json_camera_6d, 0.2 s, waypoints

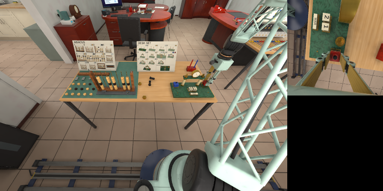R 582 -130 880, 0 62 78, -1 -78 62, 43. Base. Camera 1447, 0 -62 -79
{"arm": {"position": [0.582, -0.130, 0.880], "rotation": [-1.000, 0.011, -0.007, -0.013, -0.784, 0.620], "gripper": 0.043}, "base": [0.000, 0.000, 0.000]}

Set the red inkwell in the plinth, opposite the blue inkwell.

{"arm": {"position": [0.582, -0.125, 0.887], "rotation": [-1.000, 0.011, -0.006, -0.012, -0.785, 0.620], "gripper": 0.033}, "base": [0.000, 0.000, 0.000]}
